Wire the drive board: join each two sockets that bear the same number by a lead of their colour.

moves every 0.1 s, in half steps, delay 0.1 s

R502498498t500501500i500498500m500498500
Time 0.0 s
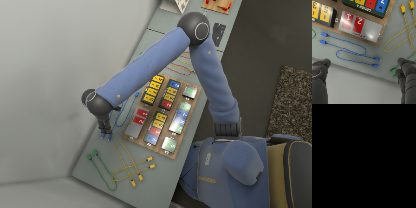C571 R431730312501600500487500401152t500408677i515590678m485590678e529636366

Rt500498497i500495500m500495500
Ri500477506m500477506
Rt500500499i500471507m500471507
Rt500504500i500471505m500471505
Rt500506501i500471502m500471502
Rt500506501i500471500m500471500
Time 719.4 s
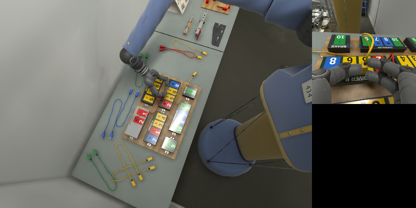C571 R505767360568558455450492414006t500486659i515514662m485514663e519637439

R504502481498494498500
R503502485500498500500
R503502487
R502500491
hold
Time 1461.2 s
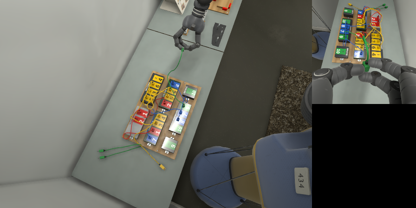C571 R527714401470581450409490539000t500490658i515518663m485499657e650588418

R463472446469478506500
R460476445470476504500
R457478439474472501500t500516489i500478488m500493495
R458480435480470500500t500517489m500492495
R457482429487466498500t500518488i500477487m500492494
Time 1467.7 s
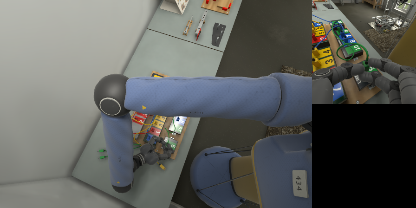C571 R503761279567559545558497419000t500490659i515517664m485500658e470616296

R505512503501504496500
R505512503501504496500
R505512503501504496500
R502512502501504496500
R504512501501504496500
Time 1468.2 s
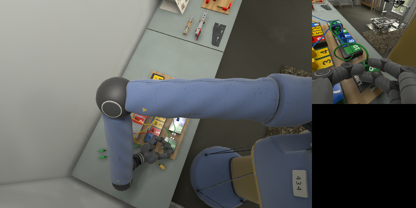C571 R504764280570556544555496417000t500490659i515517664m485500658e470620295

R504512501501504496500
R504506501
R502500500500502500500
hold
hold
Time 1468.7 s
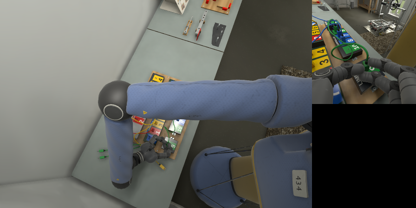C571 R504766281573554542553495415000t500490659i515517664m485500658e470624295

hold
hold
R504500497
R504502499
R504504499
R504502499
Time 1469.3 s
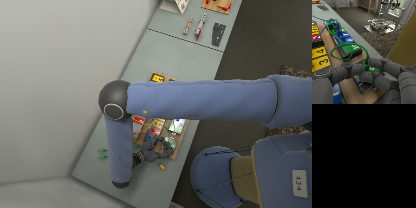C571 R504767281573554542553495415000t500490659i515517664m485500658e470624295

R506502499
hold
R504500497
R504502497
hold
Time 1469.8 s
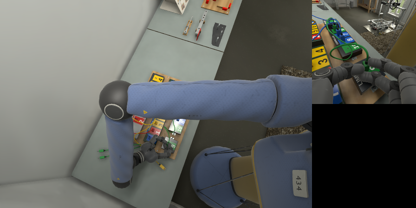C571 R505768281573554542553495415000t500490659i515517664m485500658e470625295

Rt500511493i500483491m500496498
Rt500510493i500484491m500497498
Rt500512492i500482490m500495497
Rt500515490i500480489m500493496
Rt500516488i500479487m500492494
R502500498t500518487i500477486m500491493
R502502498t500519486m500490493
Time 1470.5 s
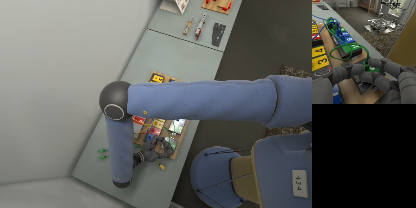C571 R505768281573554542553495415000t500490659i515517664m485499658e470625295

Rt500517489i500478487m500492495
Rt500518487i500476486m500491494
hold
hold
R504502499
R504504499
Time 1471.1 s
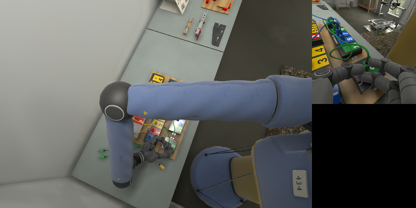C571 R505768281573554542553495415000t500490659i515517664m485499657e470626295

R502506500
hold
R504504499
R504500497
hold
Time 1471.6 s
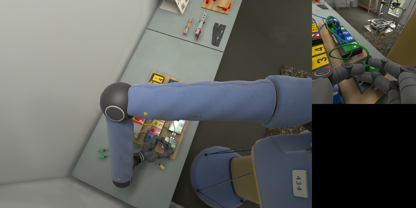C571 R505770281573554542553495415000t500490659i515517664m485499657e470627295

hold
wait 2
R504500499
R504502499
hold
R502504498
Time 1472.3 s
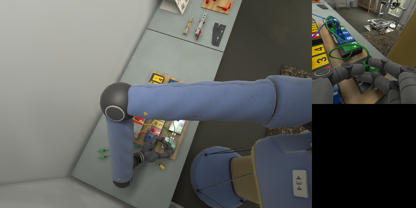C571 R505770281573554542553495415000t500490658i515517664m485499657e470627295

hold
hold
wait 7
R504502499
hold
hold
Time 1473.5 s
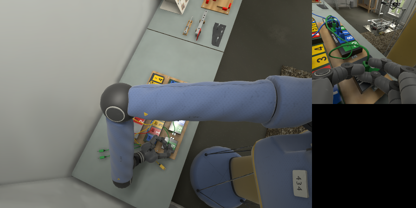C571 R504770281573554542553495415000t500490658i515518664m485498657e470627294

hold
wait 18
R504502499496502503500
R504502499493502506500
R502502500491504506500
R502504498491504506500
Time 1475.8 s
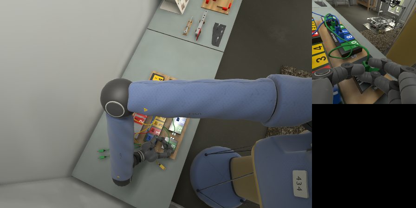C571 R505770281572556540552493415000t500490658i515518664m485498657e470626298

R502504498491506504500
R504504497489506504500
R504504499489506506500
R504504497491504506500
R504504497495502503500
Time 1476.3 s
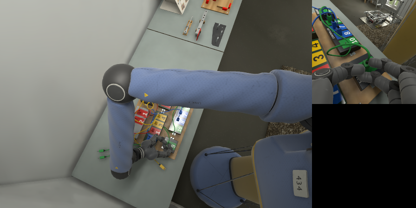C571 R504770281572562531548488413000t500490658i515518664m485498657e471623308

hold
hold
R504506497
R504508499
R504510499
